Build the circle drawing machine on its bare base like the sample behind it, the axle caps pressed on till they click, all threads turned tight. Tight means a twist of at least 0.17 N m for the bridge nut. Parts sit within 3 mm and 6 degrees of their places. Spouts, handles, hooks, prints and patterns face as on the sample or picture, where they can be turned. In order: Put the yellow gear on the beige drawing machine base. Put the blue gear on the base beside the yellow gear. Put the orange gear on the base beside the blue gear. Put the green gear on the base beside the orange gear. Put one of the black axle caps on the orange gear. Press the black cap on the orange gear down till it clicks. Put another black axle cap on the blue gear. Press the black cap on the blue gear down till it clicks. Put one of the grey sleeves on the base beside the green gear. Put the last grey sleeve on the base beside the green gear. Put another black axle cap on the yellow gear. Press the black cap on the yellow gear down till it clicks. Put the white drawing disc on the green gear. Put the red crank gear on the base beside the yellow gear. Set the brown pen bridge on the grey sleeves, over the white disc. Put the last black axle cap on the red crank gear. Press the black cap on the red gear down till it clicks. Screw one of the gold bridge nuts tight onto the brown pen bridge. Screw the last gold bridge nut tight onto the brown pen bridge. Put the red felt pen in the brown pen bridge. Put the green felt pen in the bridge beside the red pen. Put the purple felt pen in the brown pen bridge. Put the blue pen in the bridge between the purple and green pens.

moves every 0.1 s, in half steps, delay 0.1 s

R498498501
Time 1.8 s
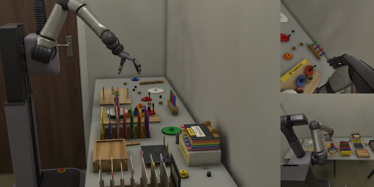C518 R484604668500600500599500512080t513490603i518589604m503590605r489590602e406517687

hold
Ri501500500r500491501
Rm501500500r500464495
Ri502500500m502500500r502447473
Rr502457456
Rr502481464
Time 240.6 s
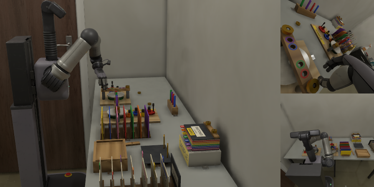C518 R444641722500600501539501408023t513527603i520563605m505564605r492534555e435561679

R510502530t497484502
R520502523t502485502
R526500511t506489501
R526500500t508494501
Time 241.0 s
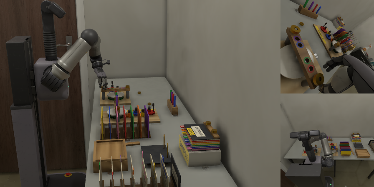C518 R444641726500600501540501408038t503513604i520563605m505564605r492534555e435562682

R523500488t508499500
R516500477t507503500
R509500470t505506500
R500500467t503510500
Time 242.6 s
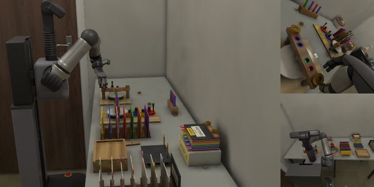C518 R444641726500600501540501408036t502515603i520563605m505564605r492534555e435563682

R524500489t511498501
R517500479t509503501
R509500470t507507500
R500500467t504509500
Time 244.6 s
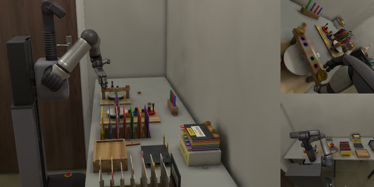C518 R444641730500600501540501408040t512511605i520563605m505564605r492534555e434563686

hold
R504502488
R509504477
R519504478
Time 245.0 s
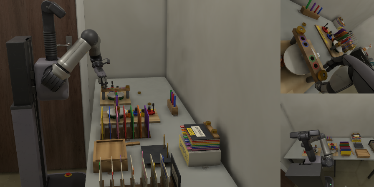C518 R444641729500600501540501408036t512514604i520563605m505564605r492534555e434563685

R523502485
R526500488
R523500485t502505500
R519500474t503508500
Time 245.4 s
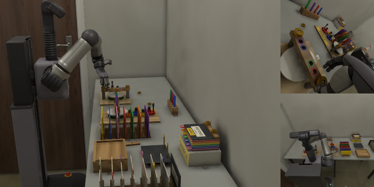C518 R447641727500600501540501408042t511509605i520563605m505564605r492534555e435563683

R512500466t502510500
R500500464t500512499
R488500467t496512499
R477500479t494510499
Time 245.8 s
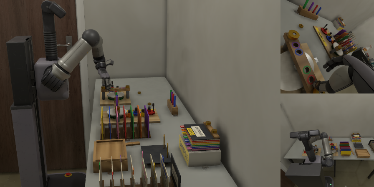C518 R449642723500600501540501408037t519514605i520563605m505564605r492534555e436562679

R471500492t492506499
R469500508t494501500
R474500519t496498500
R481500526t498495501
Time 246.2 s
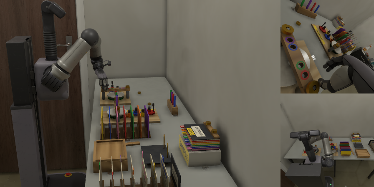C518 R445642721500600501540501408027t511524603i520563605m505564605r492534555e435561678

R489500531t500492501
R501500531t501489501
R511500528t503485502
R521502525t506483502
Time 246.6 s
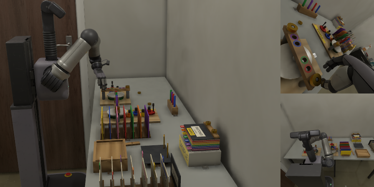C518 R443641724500600500540501408024t506527602i520563605m505564605r492534555e435562681

R528500518t509481503
R532502508t512481503
R532502501t517480503
R528502491t522482503
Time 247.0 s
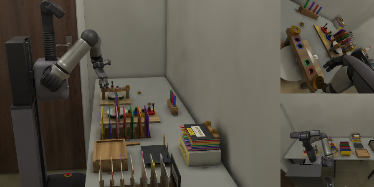C518 R446641725499600500541500409031t497520602i520563605m505564605r492534555e435563682

R521502484t525483502
R511502481t528487502
R502502482t529492501
R493502490t531497501
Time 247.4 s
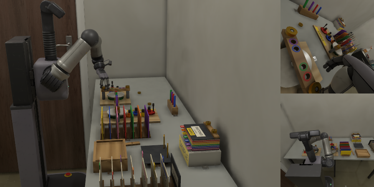C518 R447641722499600501542501409045t500506603i520563605m505564605r492534555e436562679

R487502499t529502500
R486502511t527506500
R486504523t524508499
R492504532t521508499
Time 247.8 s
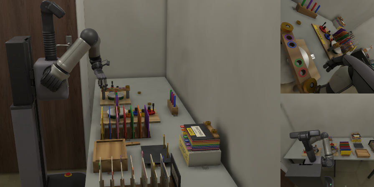C518 R444641721499600501542501409044t513507604i520563605m505564605r492534555e435561677

R500504533t519506498
R510504534t518503499
R520502535
R518498538t517497499e492506529
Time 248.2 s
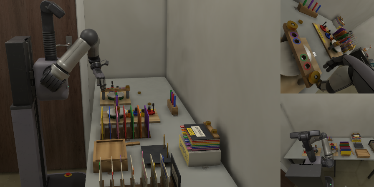C518 R442642724499600500541501409032t513519604i520563605m505564605r492534555e435562681

R516494542t520495499
R509496532t518499499
Rt496500501
Rt485500502
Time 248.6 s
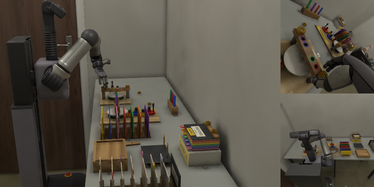C518 R444641730499600501540501409037t531514603i520563605m505564605r492534555e434563685

Rt484501501
Rt489501500
hold
R500500500500498500500t498503500i500498500m500498500
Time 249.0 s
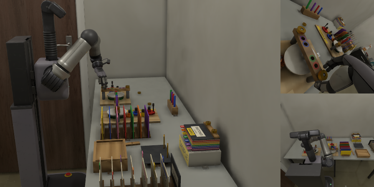C518 R444641730500600501540501408036t514515605i520563605m505564605r492534555e434563686

R499502498500496500500t500508499i500496500m500496499r500500499
R499504498500492500500t500504500i500498500m500498500r500501500
R499504498500488500500t500499500r500500501
R500502500500464500500i500501500m500501500r500500501
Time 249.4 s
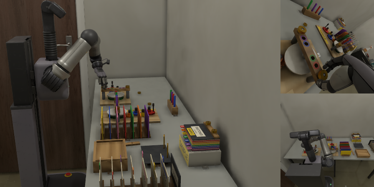C518 R444642730500600501542501409028t513520604i520561605m505561605r492534555e434563685

R500500500500428500500
R500498500500396500500t500499500
R500498500500376500500
R498498501500368500500
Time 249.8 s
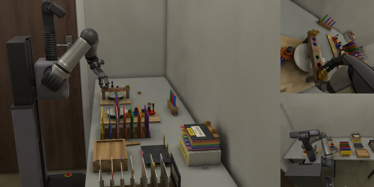C518 R444642730499600500574501432033t513517605i520563606m505562605r492534556e434562682

R498500504500364500500
R498498508502364499500i501495499
R500498514502362499500i503493499
R499498520503360501500i505492499
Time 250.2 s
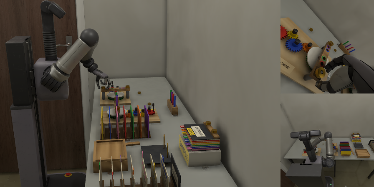C518 R444642727499600499600501498034t513517605i514566605m505562605r492534556e437560668

R497498525503358501500i508492500
R494498530506380501500i509492500
R486498538506418501500i510494500m501501501
R495502510502460499500i502501500m501500500
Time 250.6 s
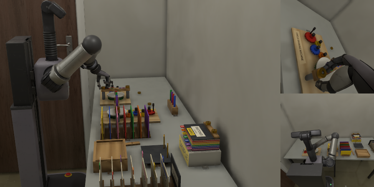C518 R444642730500600499578501563030t513517605i520558605m505561605r492534556e441565650

R500498493i500504500
hold
hold
hold
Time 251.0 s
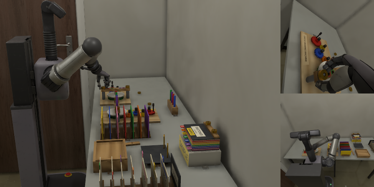C518 R444642730500600500570500571031t513517605i520561605m506561605r492534556e442567645

R499500503498502501500t500505500i500496500m500496500
Rt500506500
R498500501500504500500i500496500m500496500
Rt500505500i500496500m500496500
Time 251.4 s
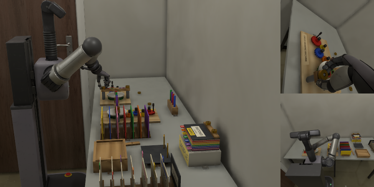C518 R444642730500600499571501571024t513521605i520558605m506558605r492534556e442567645

R500500500500504500500t500500499i500496500m500496500
Rt500499499i500496500m500496500
R501500502500504500500t500504499i499499500m500499500
R498500501500506500500t501511498i499498499m499498499r500500498
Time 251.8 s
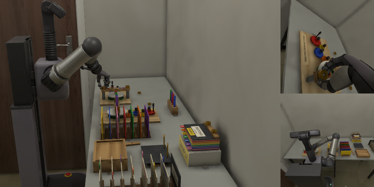C518 R444642730500600500572501569021t513521604i521555605m506555605r492534556e442567646

R498498501500518500500t501516496i499496498m499496498
R498498501500536500500i499495498m500495497r500500497
R501498502500574500500t502514496i499494498m500494497
R501498502500608500500m500494498r500500498
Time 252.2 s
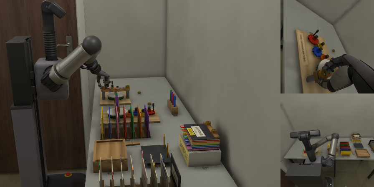C518 R443642730499600500580501560018t512524604i520555605m505555605r492534553e442566648

R501498502499632498500i499494499r500500498
R501498502499644498500r500500498
R501500502499648498500t507514496r500500498
R499498503499650498500
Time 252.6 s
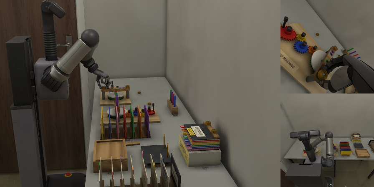C518 R444642729499600500600501494016t507525603i520554605m505553604r492534551e438560665

R498498504499650498500t511513497r500500498
R500498507500650500500t513513497m500498499
R501498509500650500500t515511498i498494498r500501498
R504500507500650500500t508512497i499493498m500497499e500528552
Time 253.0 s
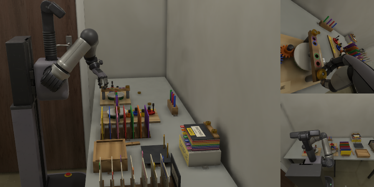C518 R443642729499600500563501423012t505528603i520554605m505551603r492534549e435562681

R506500506500650500500
R506500506502644499500r500501499e526536511
R508500505500620500500t511510498i499493498m500497499e536536496
R509500503500590500500e533528488
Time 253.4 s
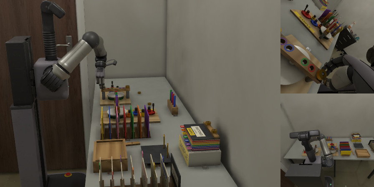C518 R442642730500600501488501401007t502533601i521554605m505550603r492535547e436566687

R509500503500568500500e530524483
R510500501500554500500e529522479
R512500500502538499500i498492498m500497499r499501500e523518480
hold
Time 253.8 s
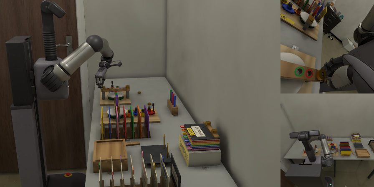C518 R442642730500600500452500412000t503539600i521553605m505549603r492536547e440571686

R510500501
hold
hold
Rt510502501i499492498m499496499
Rt509499501i499494498m499497499
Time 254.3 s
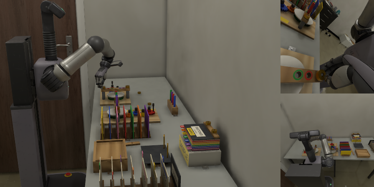C518 R442641730500600500447500416000t503540599i520553605m505549604r491536547e442572684

R510500501t507490504i500501500m500504501r501498503
R510498501t505479505i500508500m500512502r501497506
R510494501t504476505i500510500m500514501r500499506
R510494501501498502500t507474504i500509500r500499505
R507498500501496502500t510477503r500500503
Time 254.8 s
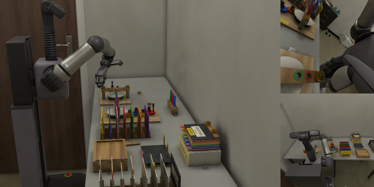C518 R443640730501600500446501416023t505525603i520561605m505561605r492534553e442571684

R503496501501476502500t509489501
R498496501500446500500t504500500r500500501
R498498501500418500500t500504500
R498498501500400500500t499505500
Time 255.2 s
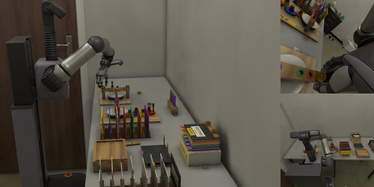C518 R444640730500600501461500408040t514511604i520564605m505564605r492534555e442571684

R500498500500394500500
R500498500500392500500
R498498501500410500500
R498500501500442500500
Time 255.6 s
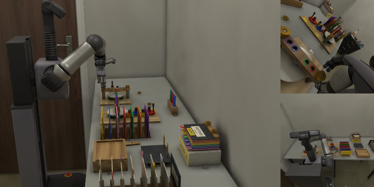C518 R444640730499600501518501402036t513515604i520564605m505564605r492534555e440570685

hold
hold
hold
hold
